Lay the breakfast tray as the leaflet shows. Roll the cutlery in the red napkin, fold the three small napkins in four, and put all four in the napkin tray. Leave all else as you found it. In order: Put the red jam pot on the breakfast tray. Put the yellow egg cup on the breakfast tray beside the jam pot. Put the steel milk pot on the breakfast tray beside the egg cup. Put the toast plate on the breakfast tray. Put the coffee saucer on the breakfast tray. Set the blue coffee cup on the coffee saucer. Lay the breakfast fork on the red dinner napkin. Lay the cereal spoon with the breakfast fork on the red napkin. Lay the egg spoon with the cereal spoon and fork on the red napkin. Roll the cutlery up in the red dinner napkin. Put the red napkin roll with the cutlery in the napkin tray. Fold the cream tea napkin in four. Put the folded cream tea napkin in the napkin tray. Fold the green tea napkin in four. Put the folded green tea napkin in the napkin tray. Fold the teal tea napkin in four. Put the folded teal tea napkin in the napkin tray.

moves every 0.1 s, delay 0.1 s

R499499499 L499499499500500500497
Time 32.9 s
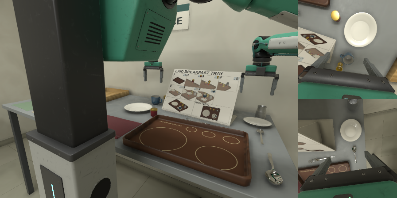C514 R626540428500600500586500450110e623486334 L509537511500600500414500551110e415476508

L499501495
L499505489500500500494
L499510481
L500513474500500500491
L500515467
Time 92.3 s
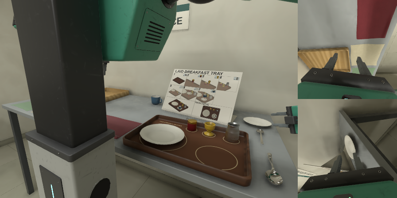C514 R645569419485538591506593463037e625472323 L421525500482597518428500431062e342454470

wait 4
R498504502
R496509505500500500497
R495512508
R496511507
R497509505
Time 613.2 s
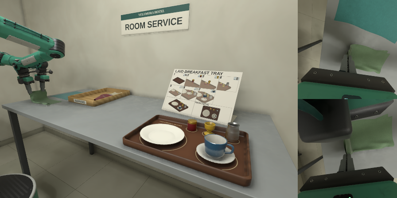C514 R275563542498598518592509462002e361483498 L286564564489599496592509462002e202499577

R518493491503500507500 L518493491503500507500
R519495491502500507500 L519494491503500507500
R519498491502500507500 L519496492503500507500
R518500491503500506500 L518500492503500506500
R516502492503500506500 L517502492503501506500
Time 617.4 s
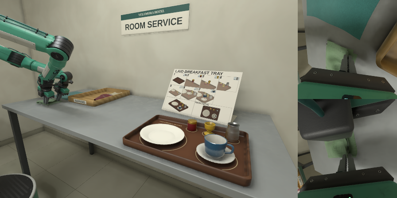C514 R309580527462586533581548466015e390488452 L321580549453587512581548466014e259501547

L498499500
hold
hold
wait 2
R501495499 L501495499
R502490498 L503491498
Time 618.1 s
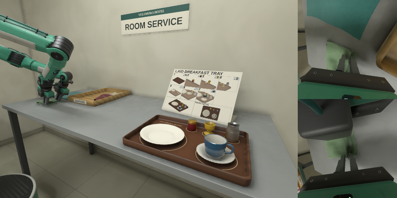C514 R310579527462586533581549466015e390487452 L321580549453587512581548466014e259501548

R503488497 L504488498
R502489497 L503489498
R502489497499500498500 L502488499500500499500
R501488498499500497503 L501488500499500497503
R498486498498500495500 L500487502498500495500
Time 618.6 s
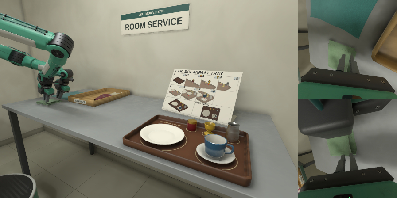C514 R312573525464587532582547466018e392483451 L323574549454588512581547466017e259499549

R496487498497500494500 L499487504497500494500
R495486498497500494500 L499486504497500494500
R497487498498500494500 L499486503498500494500
R498488498498500494500 L500488502498500494500
R498492498498500496500 L499491502498500496500
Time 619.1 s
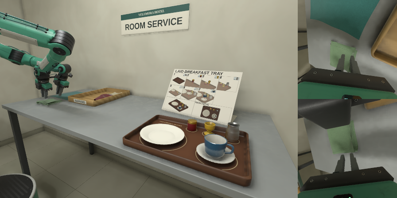C514 R311567525473592528586536464018e392480455 L324568551464593508586536464017e253497557

R498495499499500498500 L498494502
L499497500500500499500
hold
hold
R497498501499500499500 L496498507500498498500
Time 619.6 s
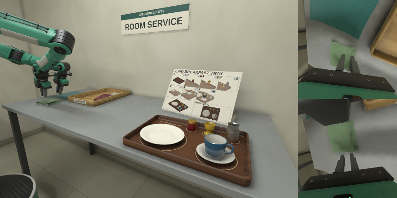C514 R311566524475593527587534464018e392480455 L324566551466594507587534464017e251497558

R495498503498500498504 L493496515500495495503
R493497505498500497500 L490493526500493491500
R492497506497499496505 L489492532499492488500
R492497506496499495500 L487490538499490486500
R491497507495500494504 L486490540499488486500
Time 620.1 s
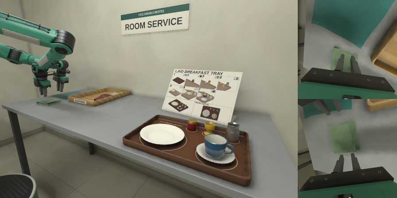C514 R308565527480595523589528463024e389479463 L320563565481598502595519475020e237496568

R490496509495500494500 L487489541500488485500
R489495510495499494503 L487490540500488486500
R487496512495499493500e483493533 L487493534500486491500
R486497513494500493500 L487496529500482496500
R485498514494500495500 L488498525500481499500
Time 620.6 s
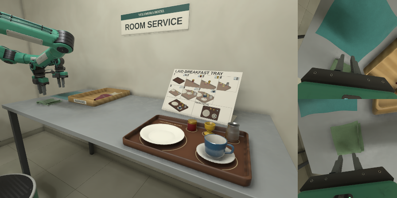C514 R302564533491599513591513461031e381477479 L314560584500600500600500500020e221496575

R485499515495500497503 L488499524500481500500
R486500514496500497500 L488499522500481501500
R486500513497500497500 L489499521500481500500
R487500512497499497500 L489499522500481500500
R488500511497499498503 L488499522500481500500
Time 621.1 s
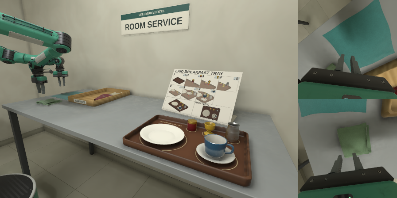C514 R295564541497600505592505461034e372477491 L308559597500600499594500534020e217496576

R490500509498500498500 L489499521501482500500
R491500508498500499500 L491500518501484500500
R493500506498500499500 L493499514500487500500
R494499505498500499500 L494498512500489500500
R495499504499500499500 L495499509500492501500
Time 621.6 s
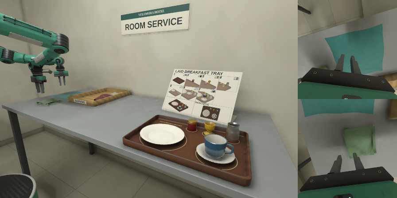C514 R291564545499600501592501461037e365477497 L304559607500600500581500559020e215495577

R496500503500500499500 L496499506500495501500
R498500501500500499500 L498499503500497500500
hold
hold
R500499499
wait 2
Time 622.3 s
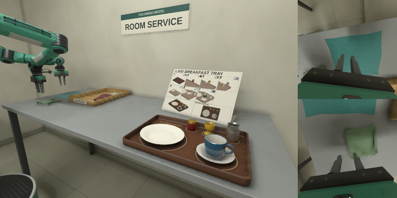C514 R290564547500600500592500461037e364478498 L303560609500600499578500563020e215495577

R501499499 L500498498
L501498497
hold
hold
hold
R502506499499499499500
